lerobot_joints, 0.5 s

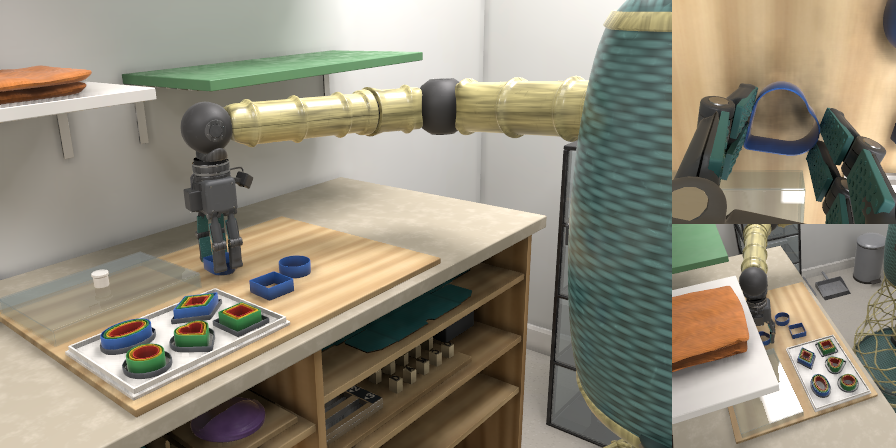R joints 85 28 94 89 -94 -92 -1, 808 -32 48, 0 0 -100, -88 47 0, 54. Torso joints 557. Camera 47 834 469, 49 -82 -31, -86 -50 -4
{"j1.pos": 85.1, "j2.pos": 28.0, "j3.pos": 94.3, "j4.pos": 89.4, "j5.pos": -94.3, "j6.pos": -92.1, "j7.pos": -0.6, "grip.pos": 49, "t1.pos": 557.1}

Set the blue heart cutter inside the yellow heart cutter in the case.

{"j1.pos": 86.7, "j2.pos": 25.9, "j3.pos": 95.5, "j4.pos": 91.4, "j5.pos": -92.8, "j6.pos": -94.1, "j7.pos": -18.5, "grip.pos": 44, "t1.pos": 557.3}
